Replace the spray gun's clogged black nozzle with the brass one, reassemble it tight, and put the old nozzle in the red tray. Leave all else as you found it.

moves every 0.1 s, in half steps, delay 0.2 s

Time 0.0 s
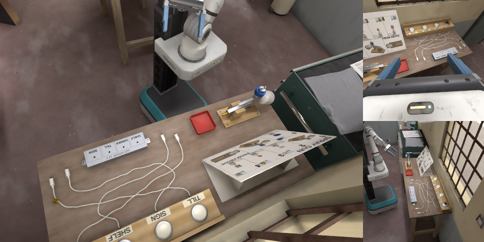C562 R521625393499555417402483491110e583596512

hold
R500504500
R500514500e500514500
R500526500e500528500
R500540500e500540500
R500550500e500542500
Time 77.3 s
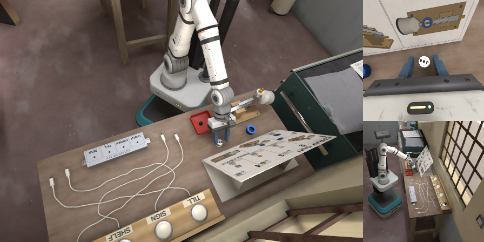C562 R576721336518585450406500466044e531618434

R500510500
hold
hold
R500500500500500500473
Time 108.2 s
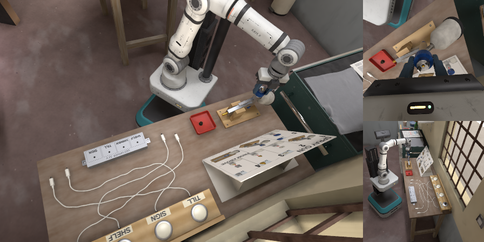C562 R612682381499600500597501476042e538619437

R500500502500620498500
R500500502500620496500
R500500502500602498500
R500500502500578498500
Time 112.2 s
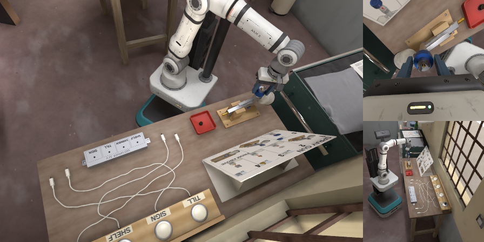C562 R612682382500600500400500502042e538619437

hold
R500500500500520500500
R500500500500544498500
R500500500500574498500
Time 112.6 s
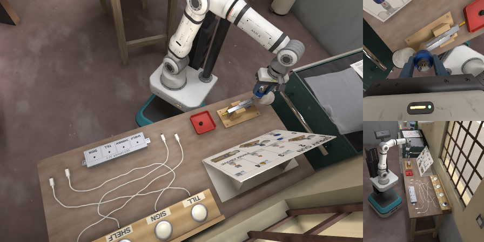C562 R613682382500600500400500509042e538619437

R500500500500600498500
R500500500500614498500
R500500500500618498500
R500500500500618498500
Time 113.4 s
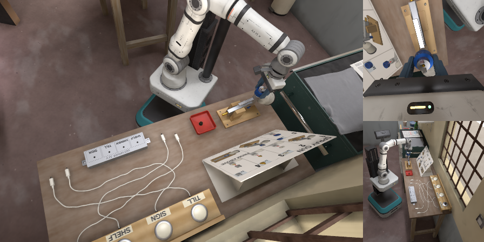C562 R613682381500600500506500600042e538619437

R500500502500618498500
R500500502500620498500
R500500502500620498500
R500500502502618498500
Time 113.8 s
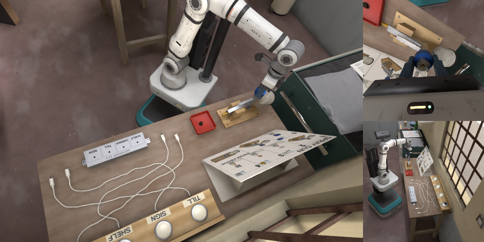C562 R613682381500600500578500562042e538618437

R500500502502618498500
R500500502502618496500
R500500502500618496500
R500500502500600498500
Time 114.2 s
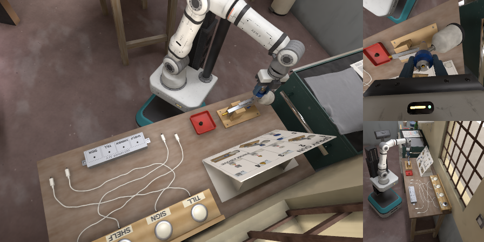C562 R612682381499600500599501484042e538619437

R500500502500578498500
R500500502500564498500
R500500502500560498500
R500500502500558498500
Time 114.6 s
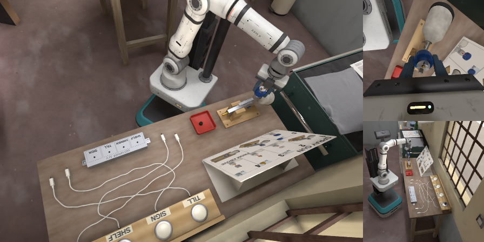C562 R612682381499600500576501435042e538619437

R500500502500556498500
R500500502500544498500
R500500500500530498500
R498500500500486500500
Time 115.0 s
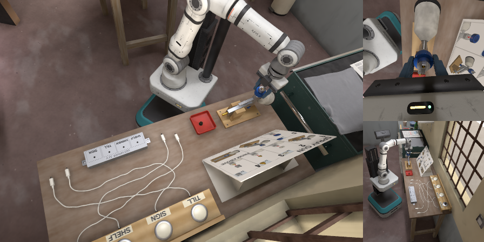C562 R613682382499600501551501414043e539619437

hold
hold
hold
hold
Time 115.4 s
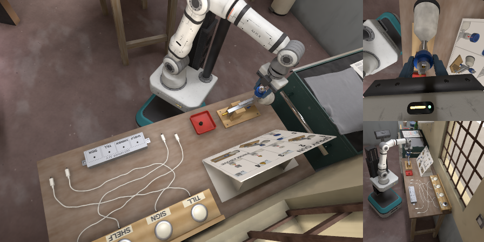C562 R613682381500600501557501418042e538619437

R500500500500510500500
R500500500500522500500
R500500500500520500500
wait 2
R498500500500502500516
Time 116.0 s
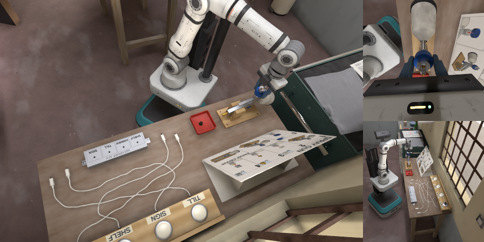C562 R613682381500600500549501413042e538619437

hold
hold
hold
R502496500
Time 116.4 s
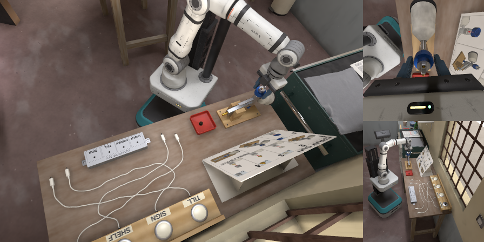C562 R612682381500600500549501413058e538619437

R500482500
R500462500
R498434502
R496416504502500498500
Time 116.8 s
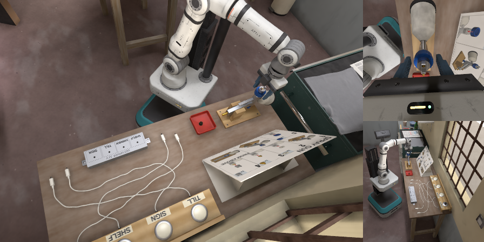C562 R612679381500600500548501413058e538619437

R488414514506500488500
R478424524512500478500
R469438533515500470500
R465454535517500468500
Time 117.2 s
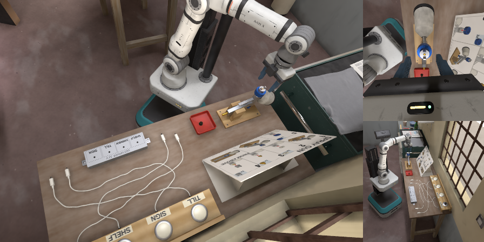C562 R611664383505600503548500413058e534618439

R461464539519500466500
R459470543519500466500
R455472545517500468500
R453474545513500474500
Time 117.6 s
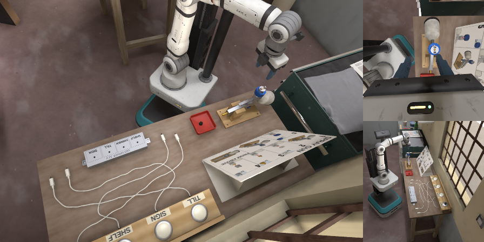C562 R604654391528595516548500412058e523617449

R459484537510500484500
R468494525506500492500
R484500512
R494500504
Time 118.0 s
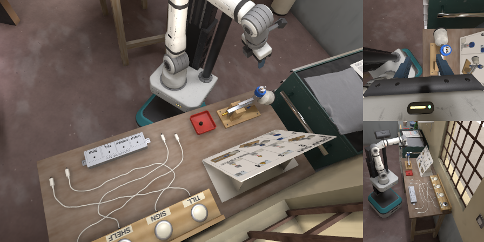C562 R594650399544587524548500412058e516618459

hold
hold
hold
hold
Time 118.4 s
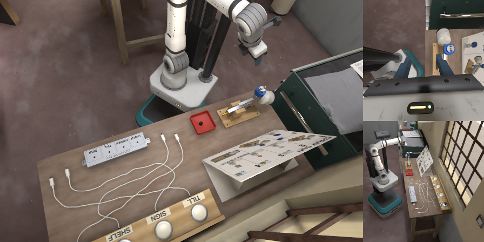C562 R594650399544587524548500412058e515618460

hold
hold
hold
hold
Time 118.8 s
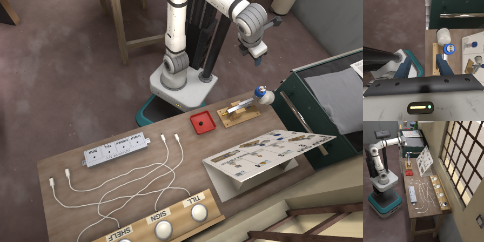C562 R594650399544587524548500412058e515618460

hold
hold
hold
hold
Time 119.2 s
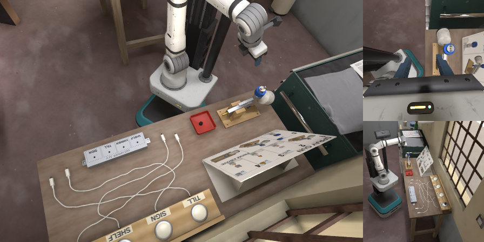C562 R594650399544587524548500412058e515618460

done
